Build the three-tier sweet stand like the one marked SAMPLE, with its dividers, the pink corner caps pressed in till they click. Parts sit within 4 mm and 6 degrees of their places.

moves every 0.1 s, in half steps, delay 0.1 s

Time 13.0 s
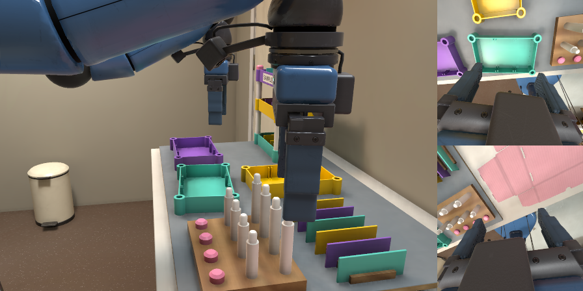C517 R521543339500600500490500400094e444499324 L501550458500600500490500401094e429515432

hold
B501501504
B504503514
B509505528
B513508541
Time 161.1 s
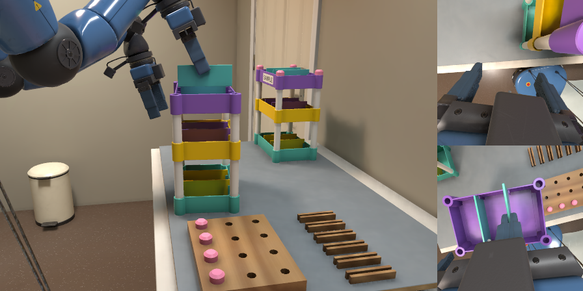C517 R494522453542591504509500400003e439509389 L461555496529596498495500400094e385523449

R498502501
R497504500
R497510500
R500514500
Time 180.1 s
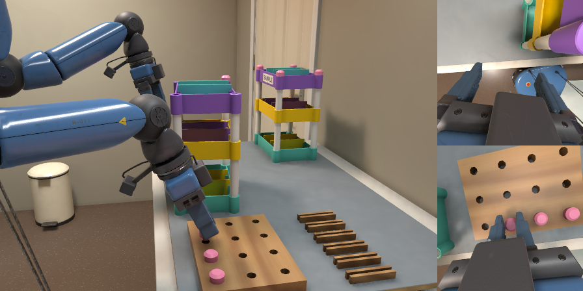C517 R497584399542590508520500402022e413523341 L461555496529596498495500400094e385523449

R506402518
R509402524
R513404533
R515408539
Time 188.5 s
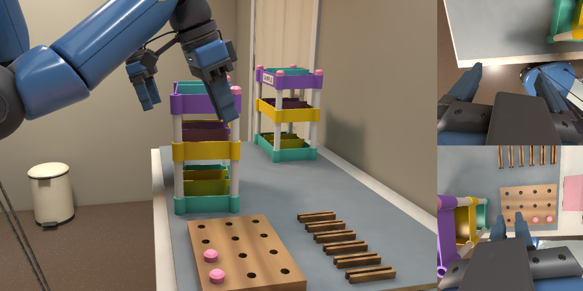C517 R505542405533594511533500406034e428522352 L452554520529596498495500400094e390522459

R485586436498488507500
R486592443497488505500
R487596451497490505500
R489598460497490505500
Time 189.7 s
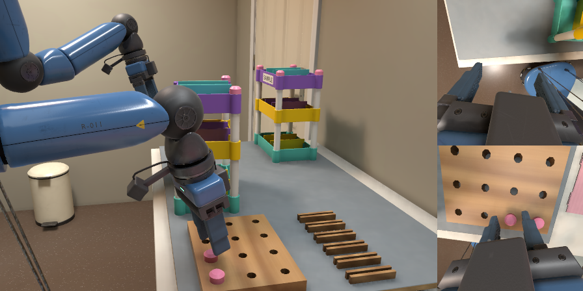C517 R500585385523597512548500412040e415523343 L452554520529596498495500400094e390522459

R500514500
R500528503
R500528503
R501522502
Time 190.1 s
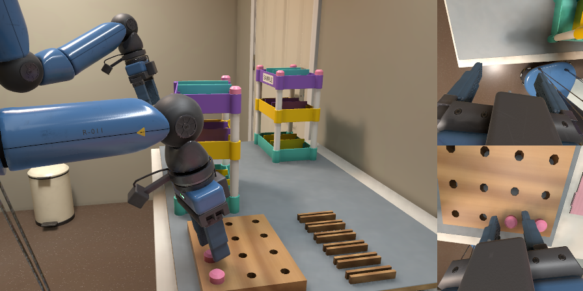C517 R500590385522597512548500412040e415523344 L452554520529596498495500400094e390522459

hold
R500502500
hold
R500500500499500498460
hold
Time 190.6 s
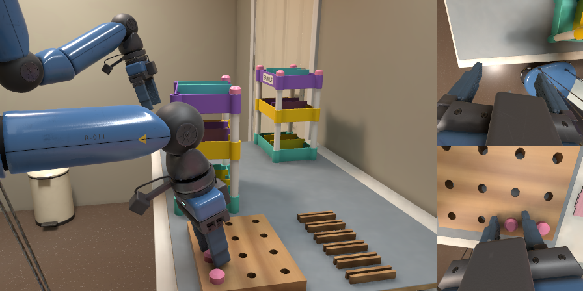C517 R500591386523597512548500412040e416523344 L452554520529596498495500400094e390522459

R499500498500500500500
hold
hold
hold
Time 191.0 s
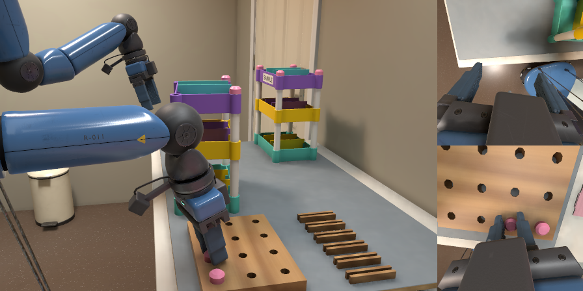C517 R500591385523597512548500412022e415523344 L452554520529596498495500400094e390522459

R498488501
R498470501
R489458509
R469456522
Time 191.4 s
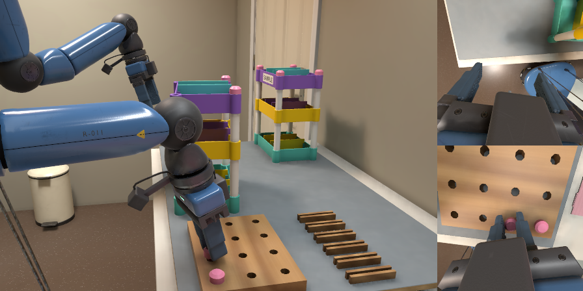C517 R500587386523597512548500412022e414523343 L452554520529596498495500400094e390522459

R450454540
R437448552
R434446562
R436446568
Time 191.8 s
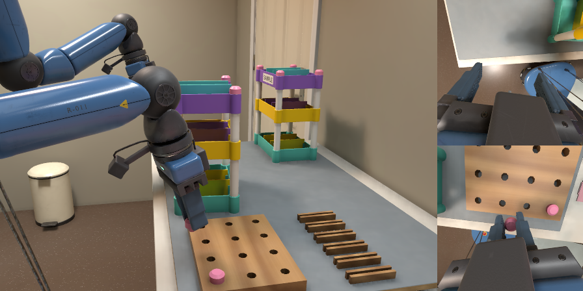C517 R486575397524596512547499412022e411523339 L452554520529596498495500400094e390522459

R442446571
R448444576
R453444580
R457444582
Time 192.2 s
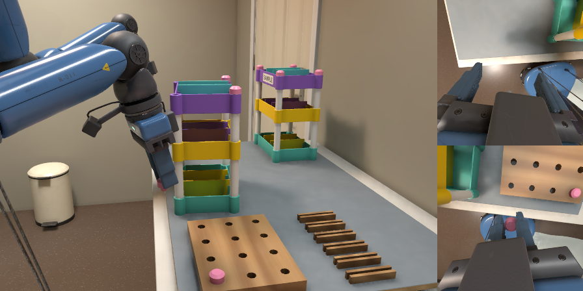C517 R476564411524596512547499412022e416523342 L452554519529596498495500400094e390522459

R463442585
R470442588
R475442588
R482444590
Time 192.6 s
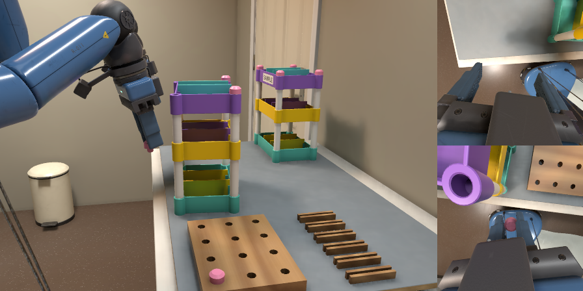C517 R468552429523596512547500412022e423522357 L452554520529596498495500400094e390522459

R489444593
R493444592
R500446591
R507448593
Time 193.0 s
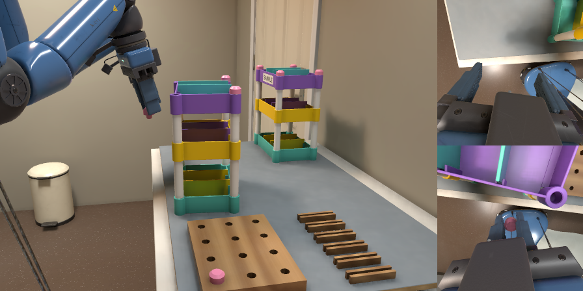C517 R466539450523597512547500412022e429516378 L452554520529596498495500400094e390522459

R516450594
R523454594
R532460592
R538466590
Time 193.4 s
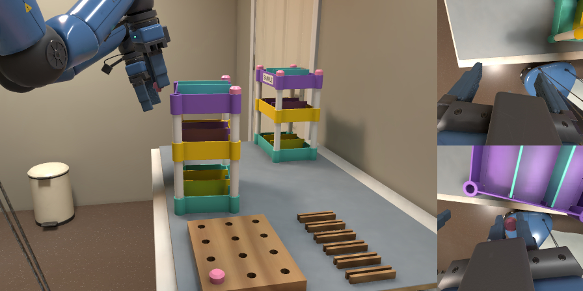C517 R470529471523597512547499412022e435504397 L452554520529596498495500400094e390522459

R537478576
R528496552
R518508526
hold
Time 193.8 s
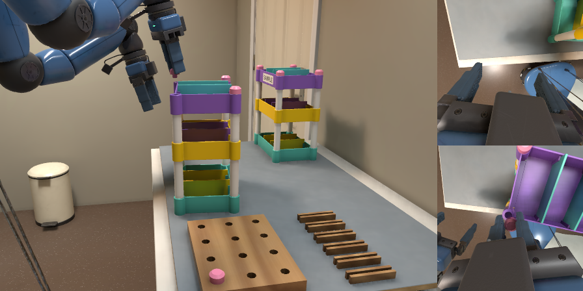C517 R477526485523597512547499412022e439495407 L452555520529596498495500400094e390522459

hold
hold
R500500500
R501502502
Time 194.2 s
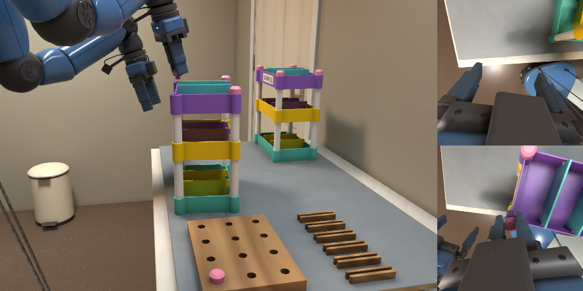C517 R477526486523597512547500412022e439495407 L452554519529596498495500400094e390522459

R501504502
R503508500
R502512499
R499514498
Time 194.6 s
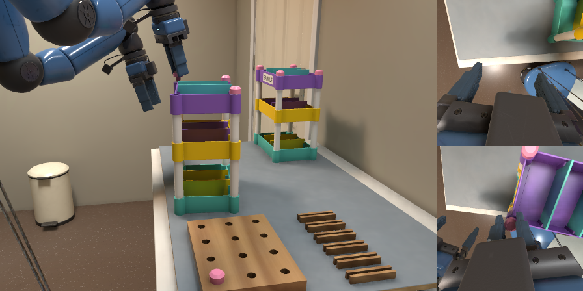C517 R478528486523597512547500412022e439495407 L452555520529596498495500400094e390522459

R499510498
R500506500
R500504500
hold
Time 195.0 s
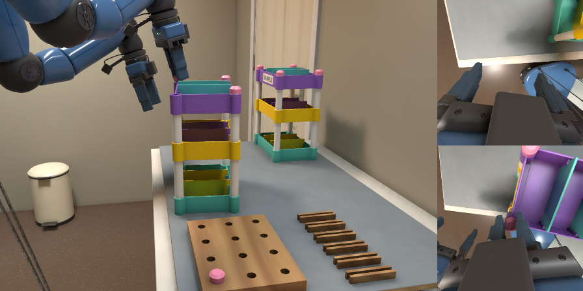C517 R477530486523597512547500412022e439496406 L452554520529596498495500400094e390522459

hold
R500502500500500500518
hold
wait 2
R500500500
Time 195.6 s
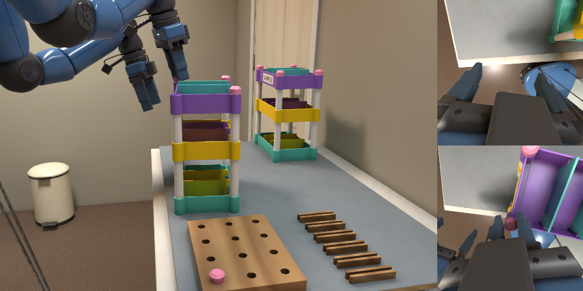C517 R477530486523597512547500412040e439496406 L452554520529596498495500400094e390522459

hold
R500496500
R503484500
R507472502
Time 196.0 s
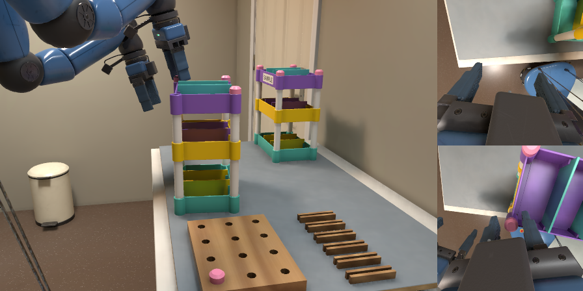C517 R478530486523597512547500412040e439495407 L452554520529596498495500400094e390522459

R504478502
R501492502
hold
R500500500500500500466
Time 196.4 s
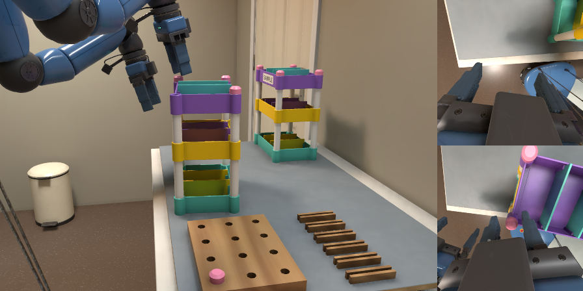C517 R478526486523597512547500412040e440494407 L452554520529596498495500400094e390522459

hold
hold
hold
hold
hold
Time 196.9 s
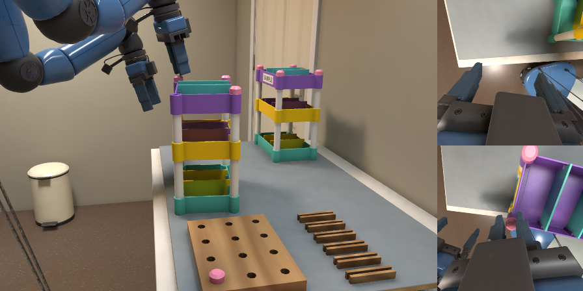C517 R478526486523597512547500412008e440494407 L452554520529596498495500400094e390522459

hold
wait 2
R499504498
R500508500
R500512500
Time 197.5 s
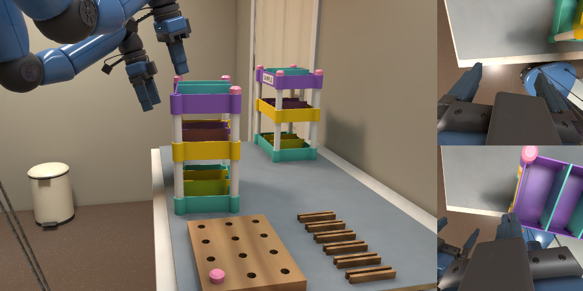C517 R478527486523597512547500412003e440494407 L452554520529596498495500400094e390522459

R502516499
R502524499
R503530500
R503538500
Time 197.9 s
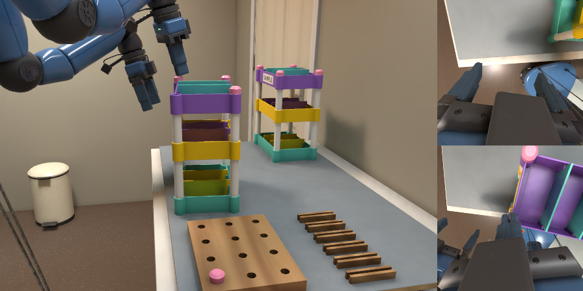C517 R478527486524596513547501412003e440494407 L452554519529596498495500400094e390522459

R503542500
R504532499
R503518498
R502508499
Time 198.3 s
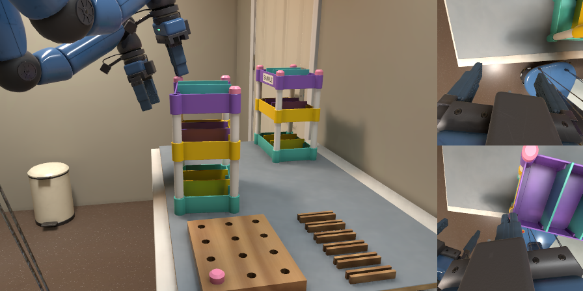C517 R478527486523596513547501412003e440494407 L452554519529596499495500400094e390522459

R502500499
R502490499
R499482498500500500500
R499486498
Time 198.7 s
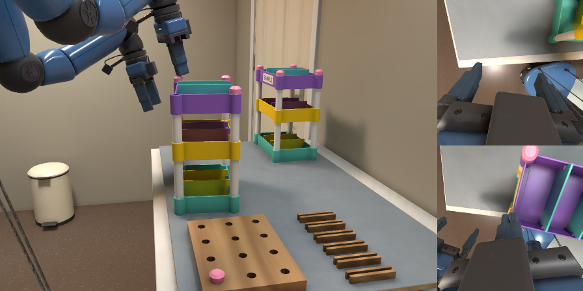C517 R479526487523597512547500412003e440494408 L452555520529596498495500400094e390522459

hold
hold
hold
hold
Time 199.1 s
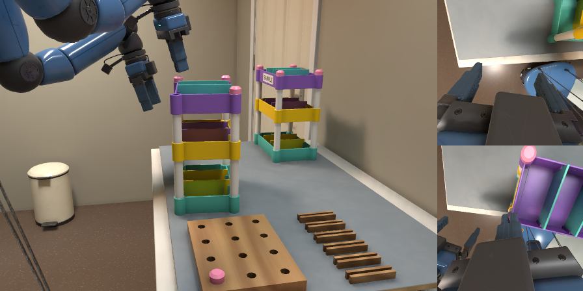C517 R478525486523597512547500412003e440494408 L452554520529596498495500400094e390522459

R494488492
R486478478500500500537
R472490451502500499500
R462510426
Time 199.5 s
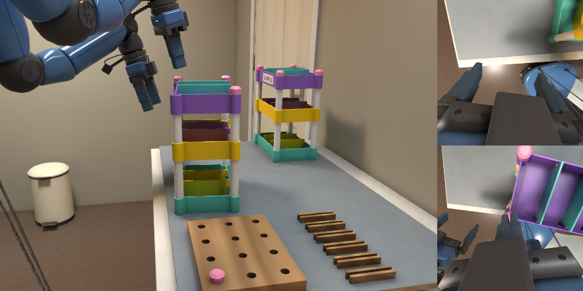C517 R475522481523596513547500412003e438498404 L452555520529596498495500400094e390522459

R460526414500500497500
R464536409500500497500
R471544408500500497500
R477548409500500497500
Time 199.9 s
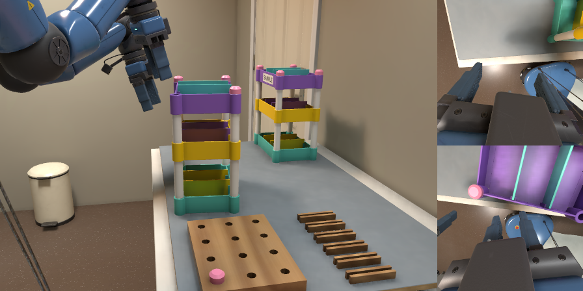C517 R468529462525596514547500412040e431512387 L452554520529596498495500400094e390522459

R482550410500500497500
R488552410500500497500
R496556411502500496500
R502558412502500496500
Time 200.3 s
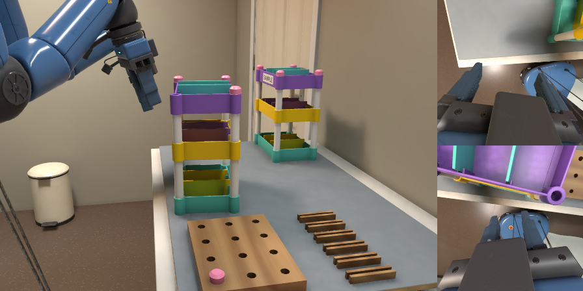C517 R465541442528595515548500412040e425521365 L452554520529596498495500400094e390522459

R508558413502500496500
R514558415502500496500
R521558417502500496500
R528558419502500496500
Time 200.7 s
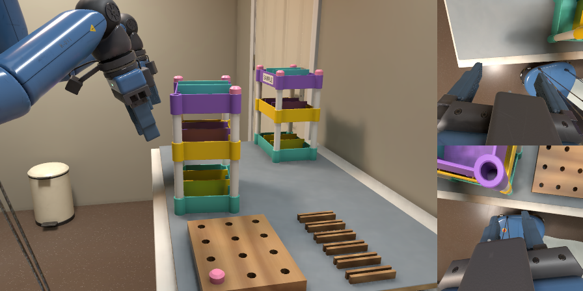C517 R469555421531594517548500412040e417523345 L452554520529596498495500400094e390522459

R535558422502500496500
R541556422502500496500
R545554424501502494500
R549554426
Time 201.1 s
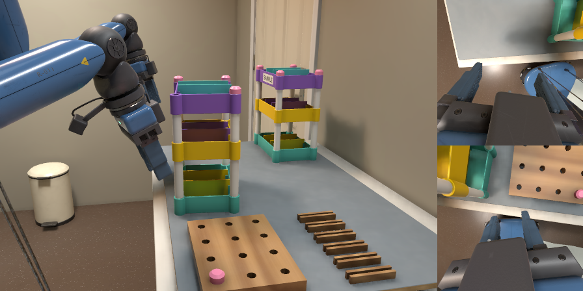C517 R478568404533593518547500412040e408522333 L452554520529596498495500400094e390522459

R553552428502500496500
R557550430502500496500
R561546429502500496500
R564542429
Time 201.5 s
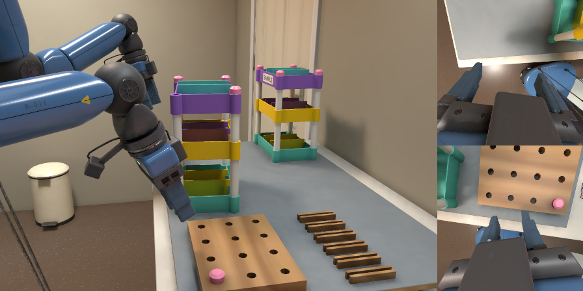C517 R489578390535592520548501412040e402521335 L452554520529596498495500400094e390522459

R563536428499500496500
R559530426499500496500
R542520437
R524508453
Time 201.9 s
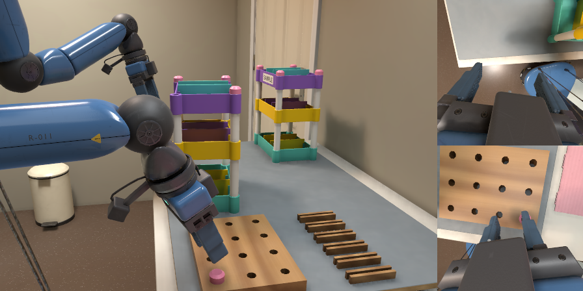C517 R502585373537591520548500412040e403522340 L452554520529596498495500400094e390522459

R511500476
hold
hold
R500500500
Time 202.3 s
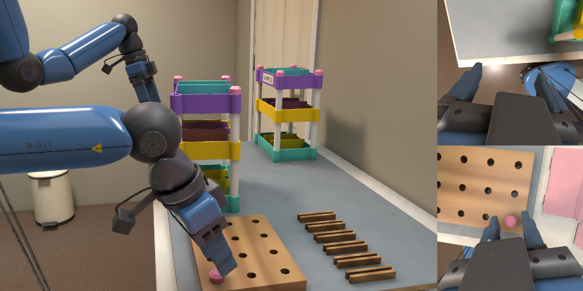C517 R502585371537591520548500412040e404522341 L452554520529596498495500400094e390522459

R500502500502500499500
R501516502
R501528502502502499500
R501528502
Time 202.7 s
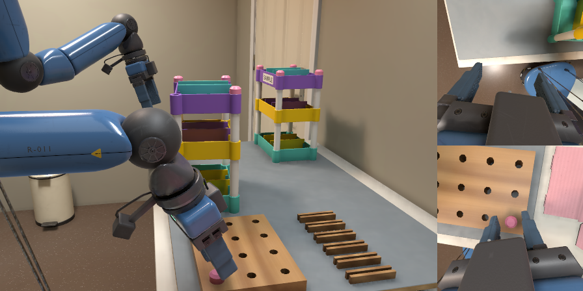C517 R503588372538590520547500412040e404522341 L452554520529596498495500400094e390522459

R500522503
R500512503
hold
hold
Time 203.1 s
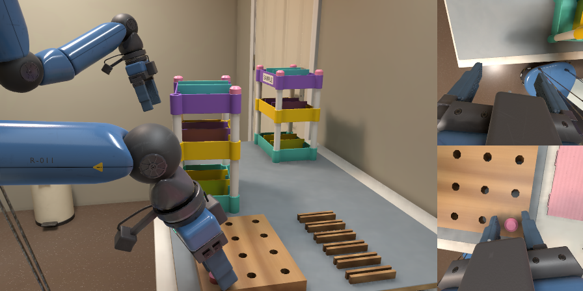C517 R503591372538590520547500412040e404522341 L452554520529596498495500400094e390522459

R499498498500500500460
hold
R500500500
hold
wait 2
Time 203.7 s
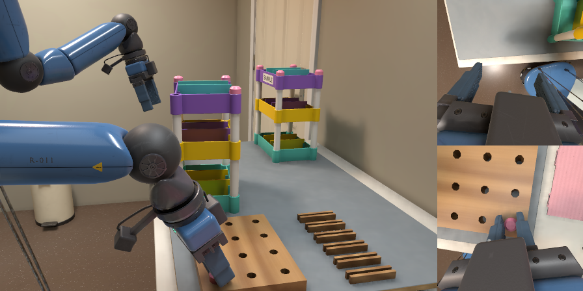C517 R503591372538590520547500412022e404522341 L452554520529596498495500400094e390522459

R500496500
R500478500
R498456504
R494432518
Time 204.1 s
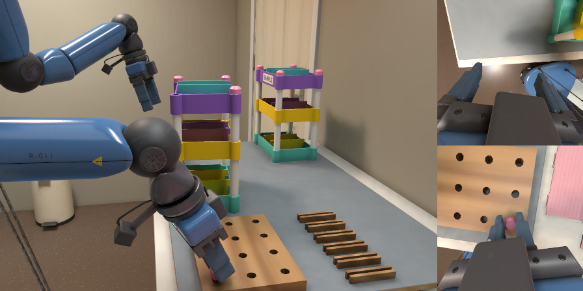C517 R502584373538590520547500412022e403522341 L452554520529596498495500400094e390522459

R489416534
R486414547
R482418558
R481422563
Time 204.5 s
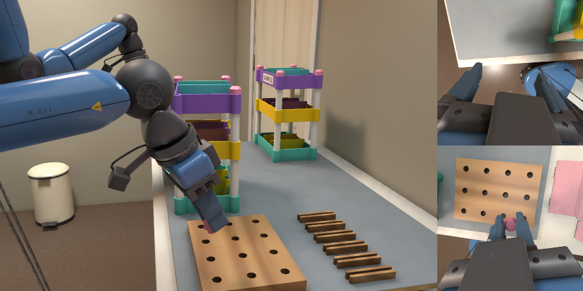C517 R499568382538590520547500412022e404522339 L452554520529596498495500400094e390522459

R479424564
R478428569500498503500
R477430571
R477432574
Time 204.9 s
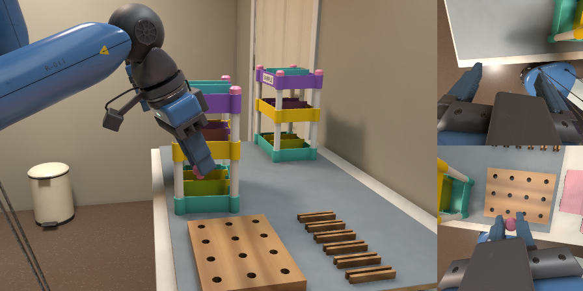C517 R494549399537591520547500412022e411523340 L452554520529596498495500400094e390522459

R475434575500500500500
R475436575
R477436577
R476438580
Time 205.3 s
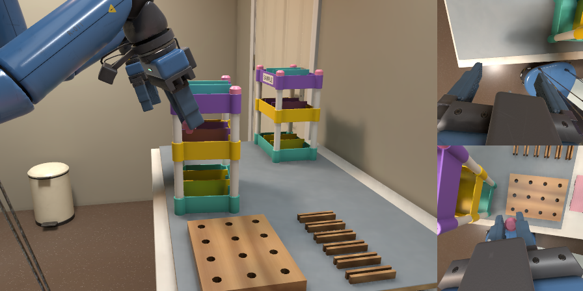C517 R489537414538590520547500412022e421523349 L452554520529596498495500400094e390522459

R475442581
R473450579
R475460575
R480480556
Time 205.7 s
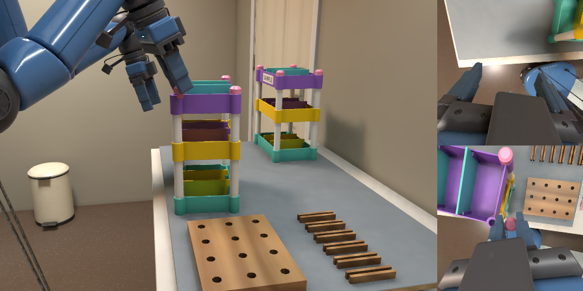C517 R483526431537591520547500412022e429520364 L452554520529596498495500400094e390522459

R489498534
R494504515
hold
hold
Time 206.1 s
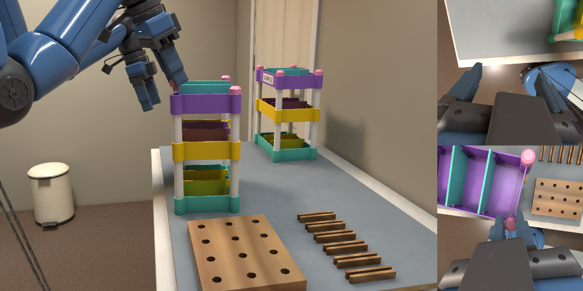C517 R481526436537591520547500412022e429520367 L452554520529596498495500400094e390522459

R502500499
hold
hold
R498502501
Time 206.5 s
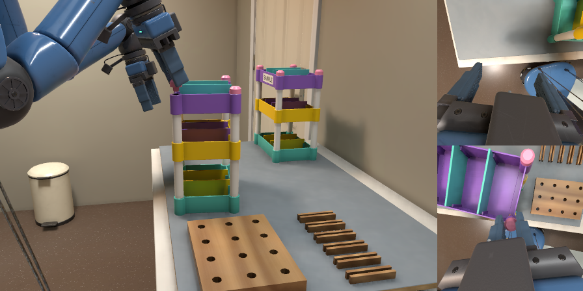C517 R482526436537591520547500412022e429520367 L452554520529596498495500400094e390522459

R498506501
R500512500
R500514500
R500512500
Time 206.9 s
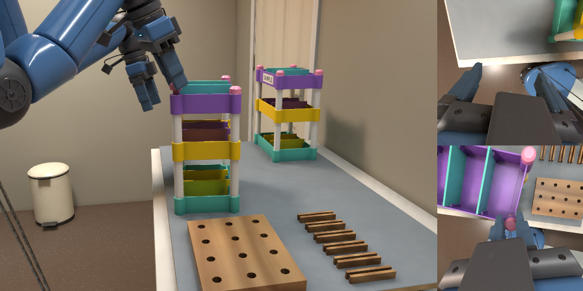C517 R482528436537591520547500412022e429520366 L452554520529596498495500400094e390522459

R500508500
R500504500
R500502500
hold
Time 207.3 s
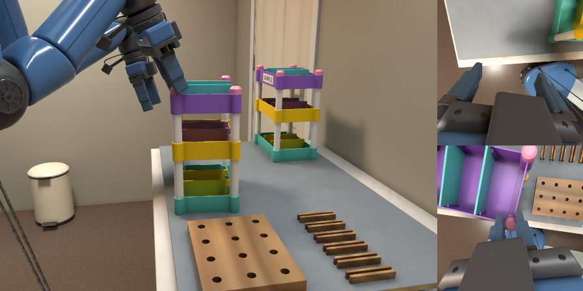C517 R482529436537591520547500412022e428520365 L452554520529596498495500400094e390522459

hold
hold
hold
hold
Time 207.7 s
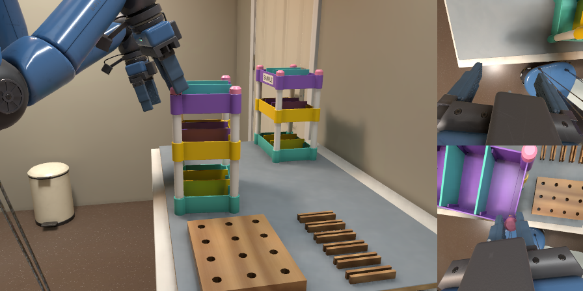C517 R482529436537590520547500412022e428520365 L452554520529596498495500400094e390522459

hold
hold
hold
hold
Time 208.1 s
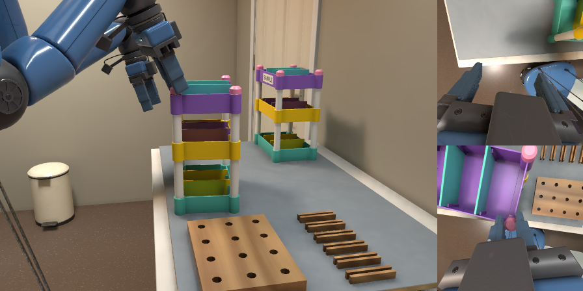C517 R482529436537590520547500412022e428520365 L452554520529596498495500400094e390522459

hold
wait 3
R500502500500500500518
hold
hold
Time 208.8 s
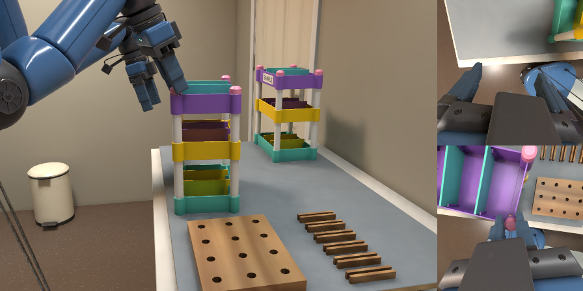C517 R482529436537590520547500412023e428520365 L452554520529596498495500400094e390522459

R500500500
R500496500
R503484500
R506474501
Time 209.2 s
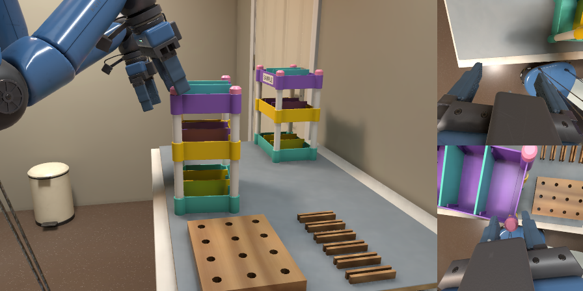C517 R482529436537591520547500412040e429520366 L452554520529596498495500400094e390522459

R506480501
R503492500
hold
R500500500500500500466
